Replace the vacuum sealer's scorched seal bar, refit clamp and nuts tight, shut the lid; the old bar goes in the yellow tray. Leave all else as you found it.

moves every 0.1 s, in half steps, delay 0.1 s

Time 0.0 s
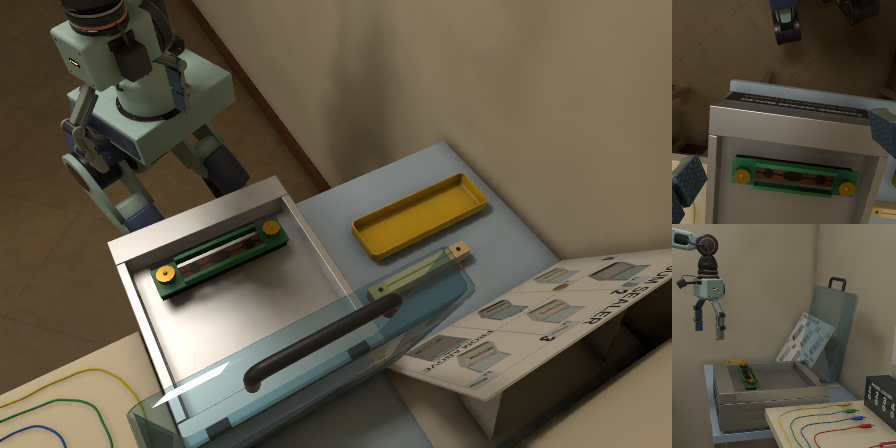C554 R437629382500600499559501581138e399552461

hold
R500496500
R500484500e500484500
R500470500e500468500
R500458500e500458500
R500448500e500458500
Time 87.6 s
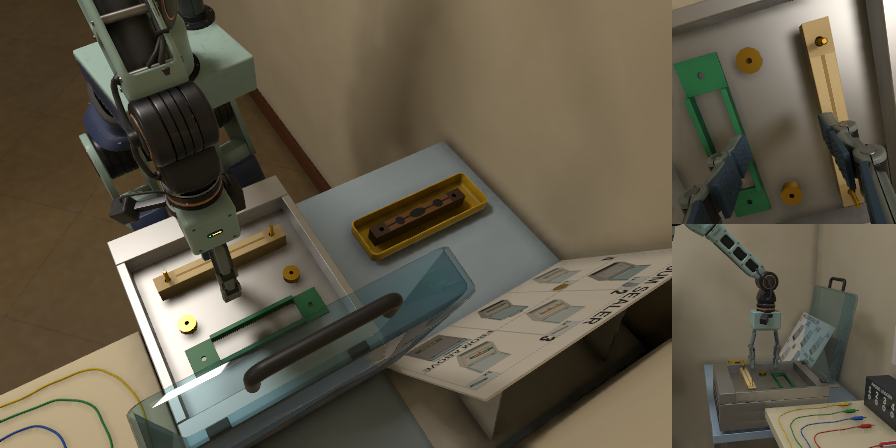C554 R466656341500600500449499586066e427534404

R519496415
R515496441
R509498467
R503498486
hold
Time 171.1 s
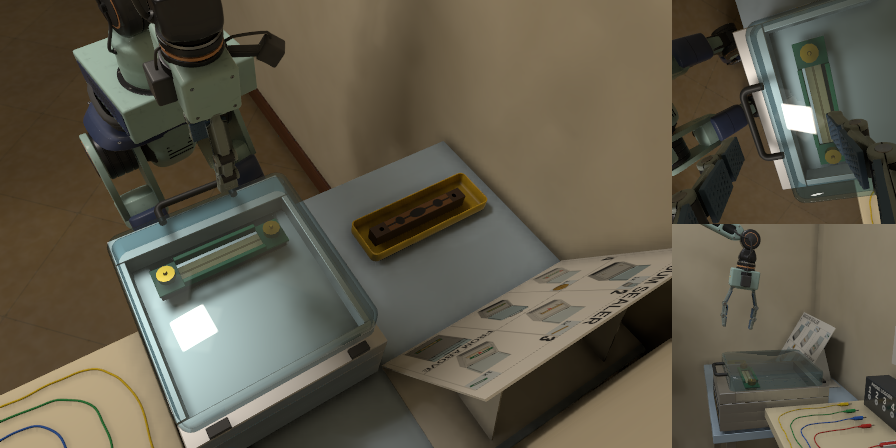C554 R464622369493599511550513415080e432524435

hold
hold
hold
hold
hold
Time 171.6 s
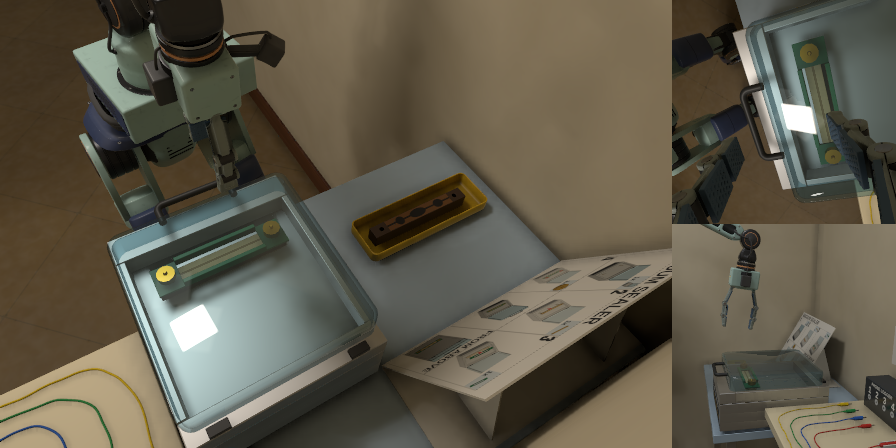C554 R464622369493599511550513415080e432524435

hold
hold
hold
hold
hold
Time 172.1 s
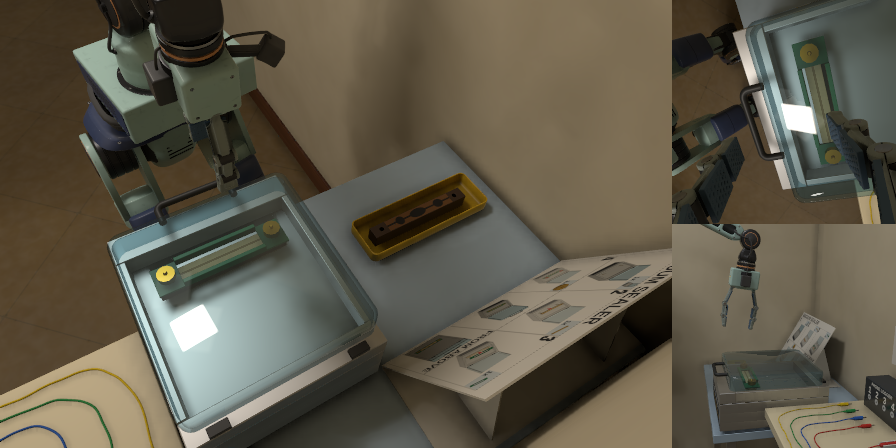C554 R464622369493599511550513415080e432524435

done
